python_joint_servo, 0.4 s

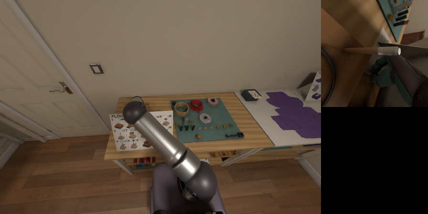R joints -44 71 -30 65 24 82 106, 483 242 43, -38 34 -86, -23 -94 -27, 2, tips 14 37 124, 23 52 124, 6 55 125, -10 43 55, -22 42 51. Torso joints 796. Base. Camera 20 150 827, 65 -5 -76, -8 -100 0
arm.servo_j([-0.773, 1.247, -0.527, 1.133, 0.426, 1.436, 1.842])
arm.gripper.move(0.002)
arm.move_thumb(0.014, 0.037, 0.124)
arm.move_index(0.023, 0.052, 0.124)
arm.move_middle(0.006, 0.055, 0.125)
arm.move_ring(-0.010, 0.043, 0.055)
arm.move_little(-0.022, 0.042, 0.051)
torso.move(0.796)
base.move(0.000, 0.000, 0.000)

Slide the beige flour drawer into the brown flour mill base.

arm.servo_j([-0.750, 1.263, -0.526, 1.089, 0.437, 1.452, 1.861])
arm.gripper.move(0.000)
arm.move_thumb(0.018, 0.053, 0.118)
arm.move_index(0.022, 0.047, 0.122)
arm.move_middle(0.006, 0.048, 0.123)
arm.move_ring(-0.010, 0.043, 0.056)
arm.move_little(-0.021, 0.042, 0.051)
